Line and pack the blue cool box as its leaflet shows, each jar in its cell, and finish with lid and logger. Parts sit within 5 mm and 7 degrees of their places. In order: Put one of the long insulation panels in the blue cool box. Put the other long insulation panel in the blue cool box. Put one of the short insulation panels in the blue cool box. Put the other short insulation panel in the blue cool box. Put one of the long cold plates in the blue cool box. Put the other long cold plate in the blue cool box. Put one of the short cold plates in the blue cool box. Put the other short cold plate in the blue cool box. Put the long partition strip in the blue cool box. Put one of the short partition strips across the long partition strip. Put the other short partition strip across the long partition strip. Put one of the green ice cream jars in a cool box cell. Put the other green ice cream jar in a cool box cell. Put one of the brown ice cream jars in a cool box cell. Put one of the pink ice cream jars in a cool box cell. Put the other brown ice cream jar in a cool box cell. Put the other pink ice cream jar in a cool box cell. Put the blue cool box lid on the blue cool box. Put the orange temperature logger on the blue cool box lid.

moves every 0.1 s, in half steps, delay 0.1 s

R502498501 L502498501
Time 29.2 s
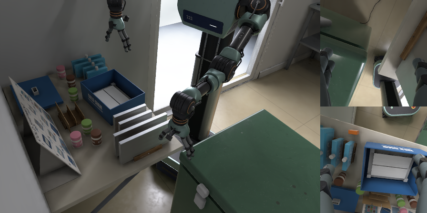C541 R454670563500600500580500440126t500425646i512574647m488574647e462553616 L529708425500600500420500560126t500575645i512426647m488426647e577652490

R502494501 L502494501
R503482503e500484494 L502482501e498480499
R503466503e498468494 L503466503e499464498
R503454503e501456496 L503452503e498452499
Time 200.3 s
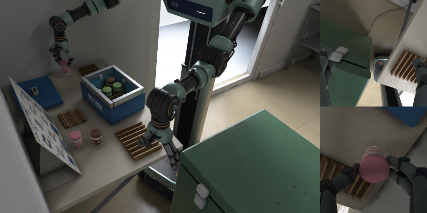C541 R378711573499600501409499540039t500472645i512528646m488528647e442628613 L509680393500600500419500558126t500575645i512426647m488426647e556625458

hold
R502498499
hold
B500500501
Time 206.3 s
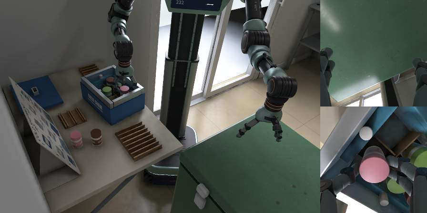C541 R468710517499600500400499505039t500472645i512528646m488528647e453646595 L606681420500600500400500501126t500575645i512426647m488426647e607624500

R501514502
R501508502
R501502502
hold
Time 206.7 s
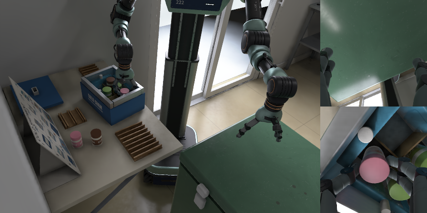C541 R468713517499600500400499505039t500472645i512528646m488528647e455647596 L606680420500600500400500501126t500575645i512426647m488426647e607624500

hold
Rt500510498i500492498m500492498
R501502502t500503499i500497499m500497499
Rt500499500i500501500m500501500
R501496502t500498500i500502500m500502500
R501474502t500497500i500503500m500503500
R498448499500496500500t500496500i500503500m500503500
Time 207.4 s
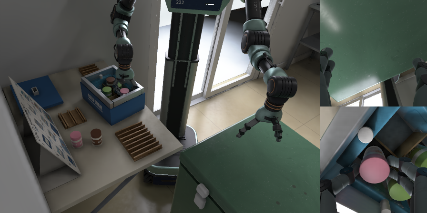C541 R468713517498600500400498505042t500470645i512529646m488530647e455647596 L606681420500600500400500501126t500575645i512426647m488426647e607624500

R492438486500482500500m500503500
R488444472500466500500t500496500i500504500m500504500
R487460466500450500500t500496500i500504500m500504500
R486474464500440500500
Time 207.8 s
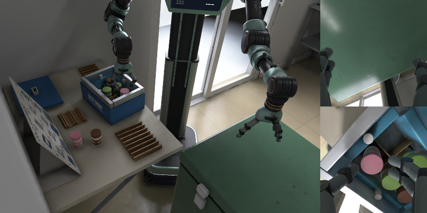C541 R466702514498600500400498493049t500467645i512532646m488533647e447644591 L606680420500600500400500501126t500575645i512426647m488426647e607624500

R483482461500434500500
R482486457500434500500
R481490451500436500500
R479492444500434500500
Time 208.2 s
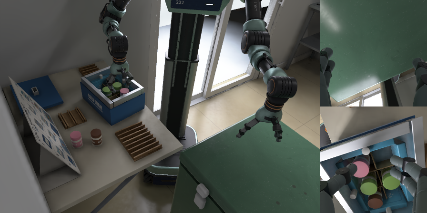C541 R463698505499600499414499449054t500464645i512535646m488535647e443645583 L606681420500600500400500501126t500575645i512426647m488426647e607624500

R476494442500434500500
R475498438500432500500
R476500442500434500500
R479500446500434500500
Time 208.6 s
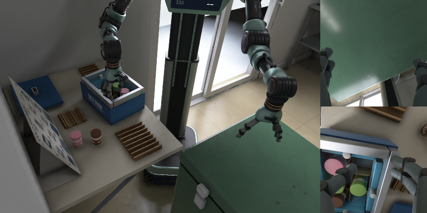C541 R458697492500600499448499414054t500464645i512535646m488535647e445647571 L606681420500600500400500501126t500575645i512426647m488426647e606624500

R480498449500434500500
R481498451498434501500
R480500449498432501500
R480500449500434500500
